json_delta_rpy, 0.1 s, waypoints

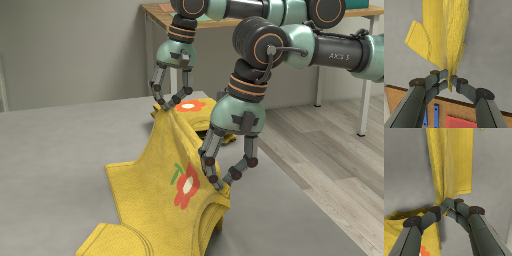R 552 -189 953, 25 3 -97, 97 0 25, 0, tips 0 -10 145, 12 2 146, -12 3 146. L 547 191 953, 25 -3 -97, -97 -2 -25, 1, tips 0 12 145, 12 -6 148, -12 -5 147. Base. Camera 803 951 1379, -24 -89 -39, -96 27 -1

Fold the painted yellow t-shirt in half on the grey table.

{"right": {"position": {"x": 0.5, "y": -0.5, "z": 22.6}, "rotation": {"roll": 0.7, "pitch": -2.2, "yaw": 0.1}, "thumb": {"thumb_x": 0.0, "thumb_y": 26.8, "thumb_z": -16.2}, "index": {"index_x": 0.0, "index_y": -20.8, "index_z": -12.4}, "middle": {"middle_x": 0.0, "middle_y": -20.6, "middle_z": -11.7}}, "left": {"position": {"x": 1.8, "y": 0.9, "z": 21.9}, "rotation": {"roll": -0.7, "pitch": -2.3, "yaw": 0.1}, "grip": 0.00, "thumb": {"thumb_x": 0.0, "thumb_y": -28.2, "thumb_z": -16.5}, "index": {"index_x": 0.0, "index_y": 24.9, "index_z": -13.4}, "middle": {"middle_x": 0.0, "middle_y": 22.7, "middle_z": -12.8}}, "base": {"forward": 0.2, "left": -0.3, "turn_left": 0.0}}
